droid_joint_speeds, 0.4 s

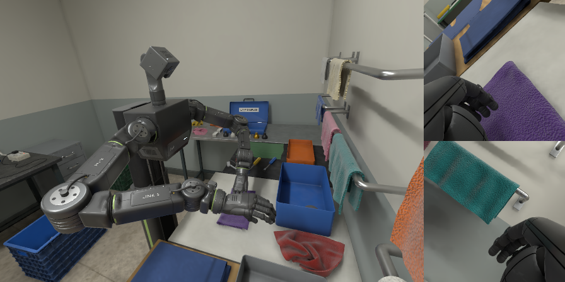R joints 34 78 -48 121 2 -30 85, 554 -290 1042, 60 20 -78, 79 4 62, 44, tips 13 11 104, 18 67 105, 3 68 105, -11 68 102, -23 70 92. L joints 62 34 -93 106 75 -42 -20, 400 -11 847, 0 -2 -100, -3 100 -2, 60, tips 13 -3 104, 18 -75 105, 3 -75 105, -10 -76 102, -23 -76 91. Torso joints 758. Base. Camera 618 -715 1447, -38 84 -38, 92 38 -9

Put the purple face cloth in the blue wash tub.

[0.01, 0.01, 0.00, 0.02, 0.01, -0.01, 0.00, 0.45, 0.000, 0.000, 0.000, 0.000, 0.000, 0.000, 0.000, 0.000, 0.000, 0.000, 0.000, 0.000, 0.000, 0.000, 0.000, -0.02, -0.04, -0.08, -0.08, -0.06, 0.09, 0.04, 0.25, 0.000, 0.000, 0.000, 0.000, 0.000, 0.000, 0.000, 0.000, 0.000, 0.000, 0.000, 0.000, 0.000, 0.000, 0.000, -0.004, 0.000, 0.000, 0.000]
